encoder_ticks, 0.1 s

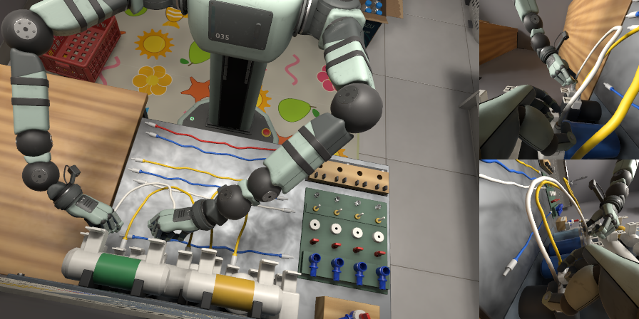R joints 95 48 51 73 -5 -37 -130, 627 -223 96, 48 23 -85, 1 96 27, 10, tips 14 23 90, 14 56 92, 5 36 62, -9 34 56. L joints 107 11 47 77 -6 -9 -101, 628 -76 164, 48 -23 -85, 1 97 -26, 10, tips 14 -23 91, 15 -55 91, 5 -36 62, -8 -34 56. Torso joints 725. Base. Camera 756 37 956, -41 3 -91, -16 98 10
3131,2595,2628,2879,1996,1631,570,10,14,23,90,14,56,92,5,36,62,-9,34,56,3260,2175,2584,2927,1980,1948,899,10,14,-23,91,15,-55,91,5,-36,62,-8,-34,56,725,0,0,2048

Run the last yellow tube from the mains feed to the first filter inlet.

3152,2613,2622,2910,2010,1645,567,11,14,22,91,14,56,91,5,36,62,-9,34,55,3280,2187,2583,2959,1985,1961,905,11,15,-23,91,15,-56,92,5,-37,62,-8,-34,55,725,0,0,2048
